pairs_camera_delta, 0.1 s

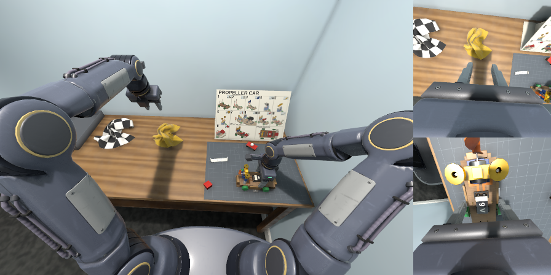R 253 189 727, -4 66 75, 7 -74 66, 75. L -225 -130 648, 2 30 95, 100 3 -3, 43. Base. Camera 728, 0 -67 -75

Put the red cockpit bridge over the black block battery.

R: position x=+0 y=-8 z=-6 rotation rx=+0.2 ry=-0.2 rz=-0.5 | L: position x=+0 y=+0 z=+0
